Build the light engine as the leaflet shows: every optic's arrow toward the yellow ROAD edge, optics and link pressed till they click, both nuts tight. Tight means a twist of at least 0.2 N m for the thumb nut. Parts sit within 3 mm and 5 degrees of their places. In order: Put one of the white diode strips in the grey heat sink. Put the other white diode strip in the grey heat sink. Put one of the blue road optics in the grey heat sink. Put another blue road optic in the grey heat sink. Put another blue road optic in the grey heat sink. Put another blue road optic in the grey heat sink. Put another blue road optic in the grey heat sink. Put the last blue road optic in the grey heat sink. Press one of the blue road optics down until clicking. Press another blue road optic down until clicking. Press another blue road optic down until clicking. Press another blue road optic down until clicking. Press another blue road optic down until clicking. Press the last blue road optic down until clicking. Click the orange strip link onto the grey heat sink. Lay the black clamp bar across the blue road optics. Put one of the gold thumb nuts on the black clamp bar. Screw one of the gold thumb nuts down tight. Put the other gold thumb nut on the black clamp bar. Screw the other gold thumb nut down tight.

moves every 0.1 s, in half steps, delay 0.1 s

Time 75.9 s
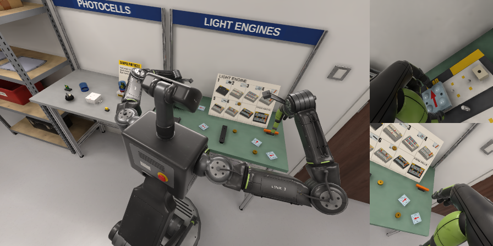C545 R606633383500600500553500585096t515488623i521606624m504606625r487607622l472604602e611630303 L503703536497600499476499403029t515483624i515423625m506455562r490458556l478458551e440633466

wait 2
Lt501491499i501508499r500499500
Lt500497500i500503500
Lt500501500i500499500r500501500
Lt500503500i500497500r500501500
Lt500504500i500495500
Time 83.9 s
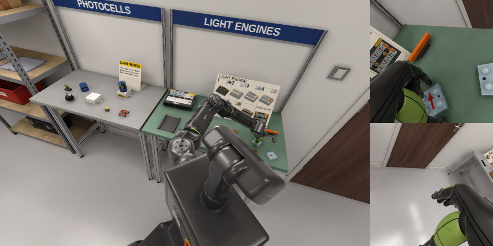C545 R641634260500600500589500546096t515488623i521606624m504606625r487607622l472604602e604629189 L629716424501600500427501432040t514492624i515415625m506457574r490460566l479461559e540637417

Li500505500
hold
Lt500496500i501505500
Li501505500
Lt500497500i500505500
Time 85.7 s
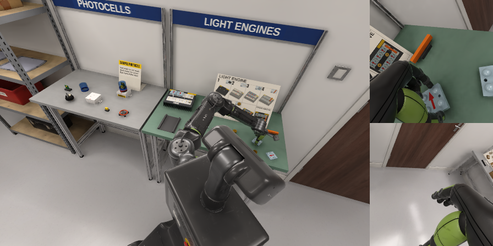C545 R641634260500600500589500546096t515488623i521606624m504606625r487607622l472604602e604630189 L629712425500600499427499432028t515484624i515424625m506457567r490460559l479460554e540634416

L452436510
L425444518
L413448521m500499498r500499499l500499499e411474525
L413452521
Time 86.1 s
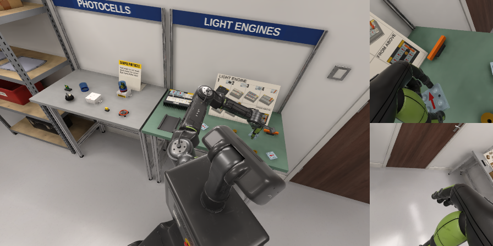C545 R641634260500600500589500546096t515488623i521606624m504606625r487607622l472604602e604630189 L617699427500600499427500431028t515484624i515424625m506457564r490459557l479459552e528628421

L428462517
L447474512m500499499r499499499
L473484506
hold
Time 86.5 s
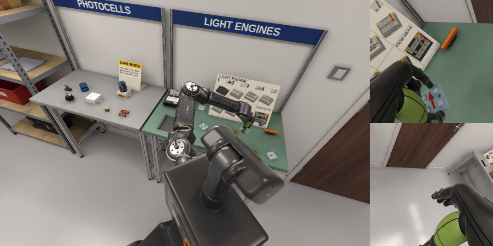C545 R640633260500600500589500546096t515488623i521606624m504606625r487607622l472604602e604629189 L603692431501600499427500431029t515484624i515424625m506455562r490458556l478459551e510626424

L498498499
hold
L496498498
hold
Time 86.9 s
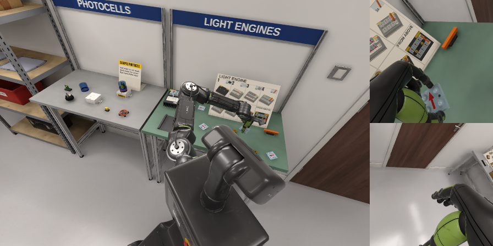C545 R641634260500600500589500546096t515488623i521606624m504606625r487607622l472604602e604629189 L603692430500600499427499431029t515484624i515424625m506455562r490458556l478458551e510626424

hold
L496496498
hold
L498498499
hold
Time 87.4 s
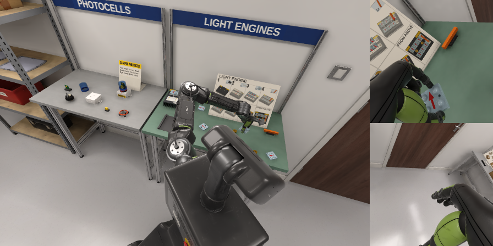C545 R641633260500600500589500546096t515488623i521606624m504606625r487607622l472604602e604629189 L603692430500600499427499431029t515484624i515424625m506455562r490458556l478458551e510626424

hold
B501502503
B504508513
B509516528
B514525542
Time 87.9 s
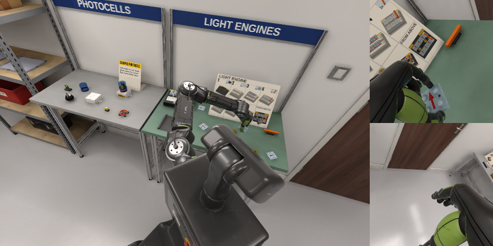C545 R642634267500600501587500549096t515488623i521606624m504606625r487607622l472604602e608629196 L597691436500600500430500429029t515484624i515424625m506455562r490458556l478458551e505626427

B517533553
B519539562
B521542568
B522544572
